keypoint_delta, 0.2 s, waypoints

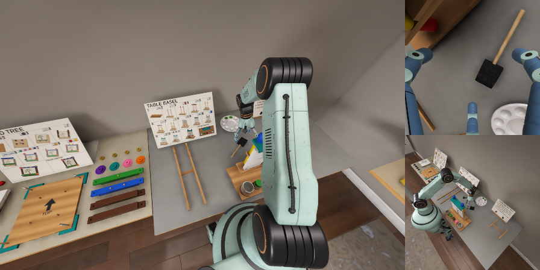R 279 675 498, 24 93 -27, -63 36 69, 125, tips 0 -70 147, 61 35 147, -61 35 147. Base. Head -17 53. Camera 1562, 0 79 61, 100 0 0

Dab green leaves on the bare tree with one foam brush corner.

R487503476481532537481487513t500506500i491495500m508495500 B500500500 E500500
